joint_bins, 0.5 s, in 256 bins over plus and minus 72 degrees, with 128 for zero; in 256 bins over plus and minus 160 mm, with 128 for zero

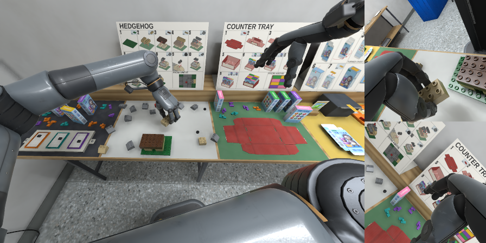R joints 94 135 -74 119 -68 70 -173, 400 -377 305, 0 0 -100, 100 1 0, 96, tips 17 -13 122, 29 106 123, 6 107 125, -18 107 121. L joints 86 39 -74 90 129 -78 -77, 481 -44 92, 1 -1 -100, 78 63 0, 26, tips 16 -24 123, 25 -67 124, 6 -67 125, -13 -40 59. Torso joints 529. Head -14 51. Camera 124 -19 498, 61 -15 -77, -24 -97 0

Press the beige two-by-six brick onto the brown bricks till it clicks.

128 128 129 127 128 129 128 255 128 128 128 128 128 128 128 128 128 128 128 128 129 129 128 142 128 95 84 31 128 128 128 128 128 128 128 128 128 128 126 127 126 128 128
